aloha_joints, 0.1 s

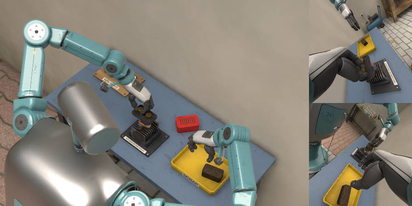R joints 118 66 -91 110 127 -74 -47, 439 -227 184, 0 1 -100, -1 100 1, 53, tips 15 13 125, 21 81 125, 4 80 126. L joints 145 37 -126 117 124 -34 -12, 453 71 166, 0 0 -100, -31 95 0, 12, tips 15 -32 125, 21 -57 126, 4 -59 125. Torso joints 208. Base. Camera -411 -739 1680, 47 41 -78, 66 -75 1
[2.524, 0.647, -2.197, 2.045, 2.173, -0.588, -0.212, 0.12, 0.015, -0.032, 0.125, 0.021, -0.057, 0.126, 0.004, -0.059, 0.125, 2.064, 1.155, -1.594, 1.922, 2.222, -1.287, -0.822, 0.55, 0.015, 0.013, 0.125, 0.021, 0.081, 0.125, 0.004, 0.080, 0.126, 0.208, 0.000, 0.000, 0.000]

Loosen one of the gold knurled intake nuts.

[2.792, 0.445, -2.475, 2.160, 1.992, -0.315, 0.377, 0.01, 0.020, -0.060, 0.114, 0.020, -0.040, 0.118, 0.004, -0.051, 0.121, 2.061, 1.155, -1.596, 1.920, 2.221, -1.285, -0.825, 0.55, 0.015, 0.012, 0.125, 0.021, 0.081, 0.125, 0.004, 0.081, 0.126, 0.209, 0.000, 0.000, 0.000]
